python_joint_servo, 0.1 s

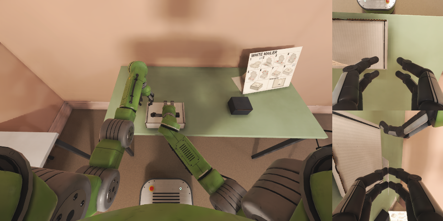R joints -37 -46 79 63 -21 -63 65, 535 -15 180, 82 -1 -57, 57 0 82, 0, tips 19 -4 145, 18 7 145, -18 7 145, -18 -4 145. L joints -7 13 56 33 45 -127 -38, 592 133 148, 0 0 -100, 1 100 0, 39, tips 18 27 146, 18 -28 147, -18 -28 147, -18 27 147. Torso joints 758. Base. Head 0 57. Camera 103 1 811, 54 0 -84, 0 -100 0
right.servo_j([-0.644, -0.806, 1.385, 1.099, -0.373, -1.103, 1.143])
right.gripper.move(0.000)
right.move_thumb(0.019, -0.004, 0.145)
right.move_index(0.018, 0.007, 0.145)
right.move_middle(-0.018, 0.007, 0.145)
right.move_ring(-0.018, -0.004, 0.145)
left.servo_j([-0.126, 0.229, 0.976, 0.569, 0.786, -2.216, -0.669])
left.gripper.move(0.039)
left.move_thumb(0.018, 0.027, 0.146)
left.move_index(0.018, -0.028, 0.147)
left.move_middle(-0.018, -0.028, 0.147)
left.move_ring(-0.018, 0.027, 0.147)
torso.move(0.758)
base.move(0.000, 0.000, 0.000)
head.move(0.000, 0.999)

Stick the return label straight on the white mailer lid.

right.servo_j([-0.638, -0.806, 1.387, 1.098, -0.363, -1.099, 1.132])
right.move_thumb(0.019, 0.008, 0.139)
right.move_index(0.018, -0.014, 0.134)
right.move_middle(-0.018, -0.014, 0.133)
right.move_ring(-0.018, 0.012, 0.137)
